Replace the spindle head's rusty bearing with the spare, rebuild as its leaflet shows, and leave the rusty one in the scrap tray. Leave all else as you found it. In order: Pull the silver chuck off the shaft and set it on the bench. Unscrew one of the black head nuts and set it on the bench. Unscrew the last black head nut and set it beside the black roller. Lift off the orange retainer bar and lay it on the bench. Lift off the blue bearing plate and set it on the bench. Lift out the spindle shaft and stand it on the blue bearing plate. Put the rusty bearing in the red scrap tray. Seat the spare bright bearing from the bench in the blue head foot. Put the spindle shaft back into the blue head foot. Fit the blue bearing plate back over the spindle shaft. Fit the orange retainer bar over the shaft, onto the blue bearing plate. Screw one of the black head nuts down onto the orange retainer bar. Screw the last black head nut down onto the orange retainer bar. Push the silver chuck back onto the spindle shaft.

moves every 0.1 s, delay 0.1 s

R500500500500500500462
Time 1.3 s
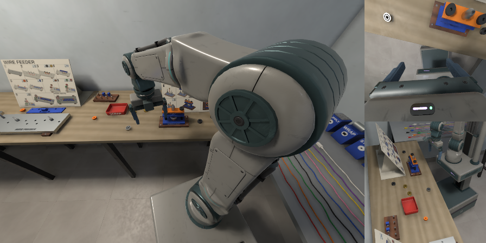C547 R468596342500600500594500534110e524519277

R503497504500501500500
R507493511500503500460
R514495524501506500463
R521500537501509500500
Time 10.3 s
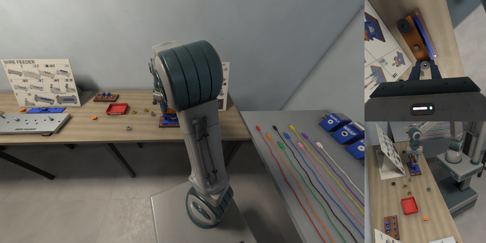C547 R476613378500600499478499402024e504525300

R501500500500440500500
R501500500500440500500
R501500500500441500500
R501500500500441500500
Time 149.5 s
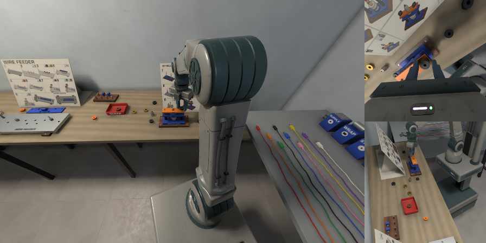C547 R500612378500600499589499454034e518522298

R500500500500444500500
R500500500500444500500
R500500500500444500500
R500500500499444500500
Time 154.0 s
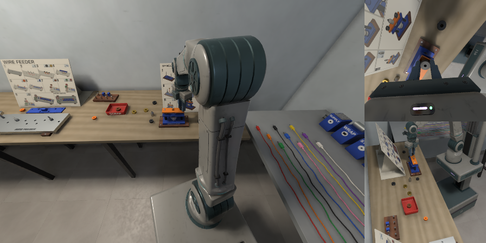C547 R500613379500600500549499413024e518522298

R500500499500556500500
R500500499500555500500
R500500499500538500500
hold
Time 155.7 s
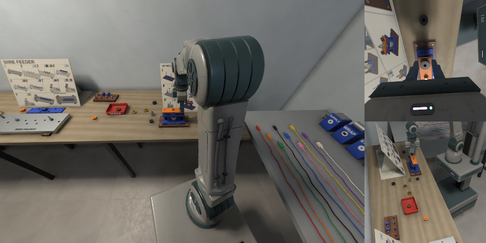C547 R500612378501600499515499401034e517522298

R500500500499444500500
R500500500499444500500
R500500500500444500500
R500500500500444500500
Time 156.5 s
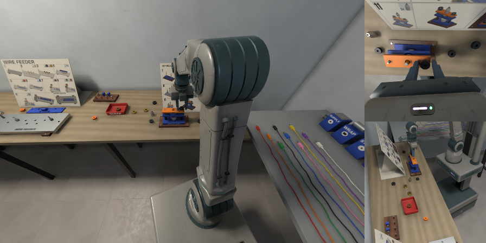C547 R500613378500600500597500526034e519522298

R500500500499445500500
R500500500500444500500
R500500500500444500500
R500500500500444500500
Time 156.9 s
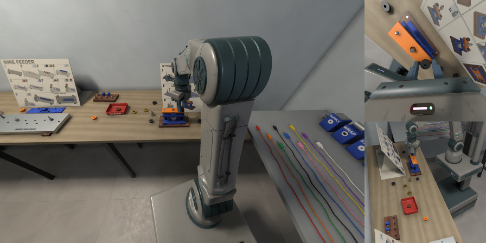C547 R500613378500600499546501589034e520522299

R500500500500444500500
R500499500500444500500
R501500500500444500500
R500500500500444500500
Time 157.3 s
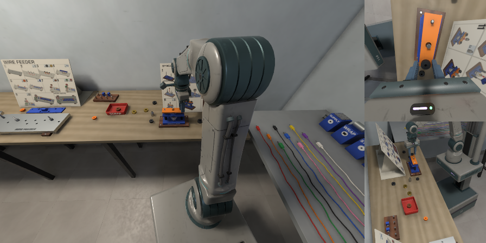C547 R500612378501600499465501594034e521522299

R500500500500444500500
R500500500500444500500
R500500500499446500500
R500500500499463500500
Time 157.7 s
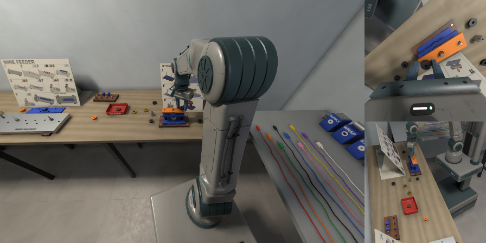C547 R500613378501600500407501536034e522522299

R500500500500485500500
hold
R500500500500500500466
R500500501
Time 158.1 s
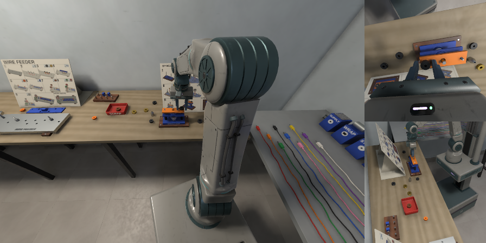C547 R500613378501600499400501504034e522522299

hold
hold
R501500500500502500500
R501500500500519500500
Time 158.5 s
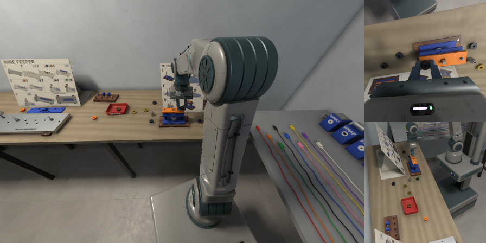C547 R500613378501600499400501504024e522522300

R501500500501541500500
R501500500501553500500
R501500500500556500500
R501500500500557500500
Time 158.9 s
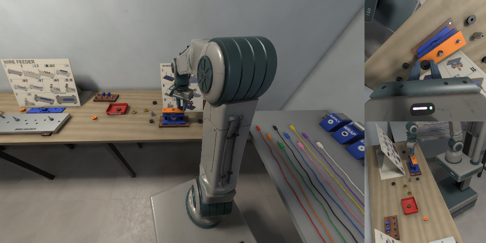C547 R500613378501600499420501559024e522522299

R501500500500557500500
R501500500501557500500
R502500500501557500500
R502500499500557500500
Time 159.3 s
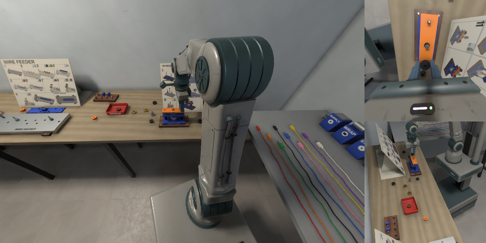C547 R500613379500600499491501600024e521522299

R502500499500557500500
R502500499500557500500
R502500499500557499500
R502500498500557499500
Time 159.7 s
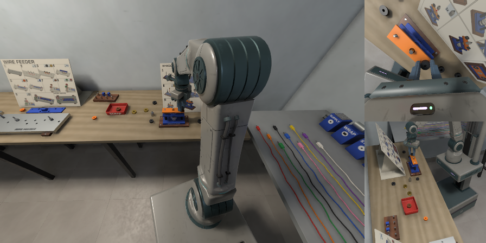C547 R500613379500600499568501573024e520522299

R501500498500557499500
R501500498500556499500
R501500498500556499500
R501500498500557499500
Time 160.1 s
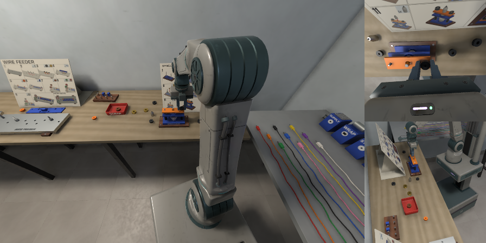C547 R500613379500600499600500499024e519522299

R501500498500557499500
R501500498500557499500
R500500498500557500500
R500500498500557500500
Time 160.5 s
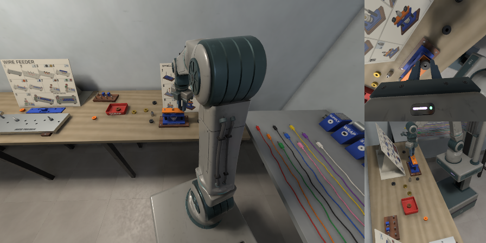C547 R500613379500600500566500425024e518522298

R500500498500556500500
R500500499500556500500
R500500499500556500500
R500500499500553500500
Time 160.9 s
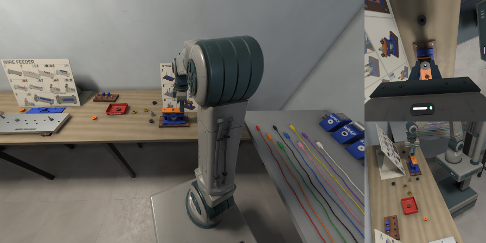C547 R500613379500600500489500401024e517522298

R500500499500548500500
R500500500500540500500
R500500500500532500500
R500500500500520500500
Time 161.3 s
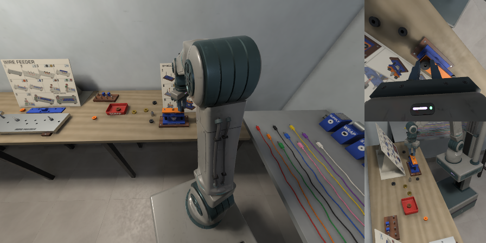C547 R500613378500600499430500428024e516522298

hold
hold
R500500500500512500500
R500500500500522500500
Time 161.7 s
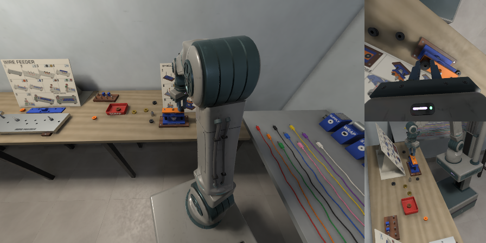C547 R500613378500600499421500438024e516522298

R500500500500517500500
hold
hold
R500500500500501500515
